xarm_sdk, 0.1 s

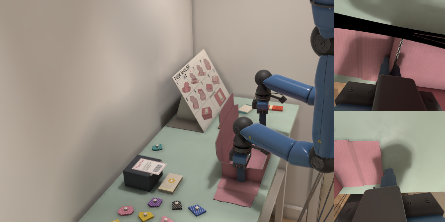R 442 -241 46, -3 -1 -100, 34 -94 -1, 0. L 361 143 15, 0 0 -100, 21 -98 0, 6. Base. Camera -178 1314 964, 53 -71 -45, -82 -57 -6
right.set_servo_cartesian([442.0, -241.0, 46.0, -179.7, 1.9, 19.6])
right.set_gripper_position(0)
left.set_servo_cartesian([361.3, 142.8, 15.0, 180.0, 0.0, 11.9])
left.set_gripper_position(58)
base.move(0.0, 0.0, 0.0)

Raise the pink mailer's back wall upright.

right.set_servo_cartesian([442.8, -240.2, 45.4, -179.9, 1.9, 19.9])
left.set_servo_cartesian([362.4, 142.4, 6.8, 179.9, 0.1, 11.7])
left.set_gripper_position(0)
base.move(0.0, 0.1, 0.0)
